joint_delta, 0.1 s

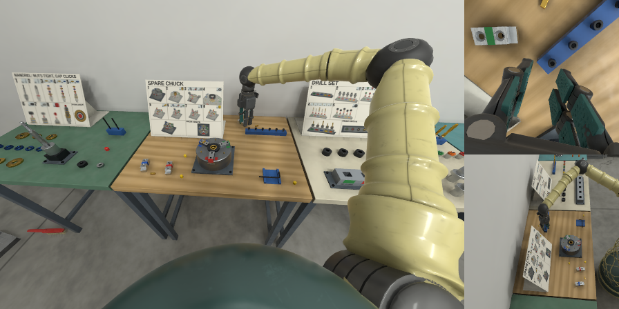R joints 120 40 50 88 -66 -73 114, 834 -289 947, 0 0 -100, -98 -22 0, 34. Torso joints 575. Base. Head -15 45. Camera 129 -22 1426, 68 -18 -71, -26 -97 0

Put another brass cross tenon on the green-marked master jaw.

R488509488455501504501500 T499 B500500500 E501500
